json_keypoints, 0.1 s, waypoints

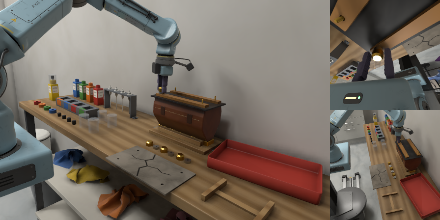R 591 -98 184, 0 1 -100, -43 -90 -1, 33. Base. Camera -26 -654 350, 72 63 -28, 67 -74 5
{"arm": {"points": [590.7, -99.4, 303.6, 602.1, -74.1, 183.9, 579.6, -121.8, 183.3]}, "base": [0.0, 0.0, 0.000]}

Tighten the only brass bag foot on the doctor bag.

{"arm": {"points": [603.5, -97.9, 305.3, 590.7, -74.1, 185.5, 616.7, -120.0, 185.2]}, "base": [-0.1, -0.4, 0.000]}
